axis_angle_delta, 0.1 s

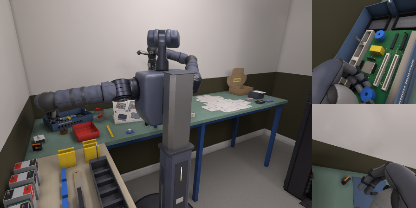R 560 -180 329, 0 1 -100, 88 -47 0, 29, tips 15 25 124, 24 69 125, 7 69 125, -10 40 66, -21 39 60. L 532 558 40, -1 0 -100, -95 31 1, 18, tips 15 -31 124, 24 -64 125, 5 -63 124, -9 -39 62, -21 -39 57. Base. Camera -792 479 547, 84 -44 -31, -46 -89 1

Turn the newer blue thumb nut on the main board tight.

right position: 0.0 0.0 0.0; thumb: 0.0 0.0 0.0; index: 0.1 0.0 -0.1; ring: 0.0 0.0 0.0; little: 0.0 0.0 0.0
left position: 0.1 -0.1 0.1; rotation: 0.00 0.00 -1.00 21.5; gripper: 0.3; thumb: 0.2 -2.5 -1.0; index: -0.2 1.4 -0.5; middle: 0.0 1.2 -0.5; ring: 0.0 0.0 -0.3; little: 0.1 0.0 -0.1
base: 0.0 0.0 0.0
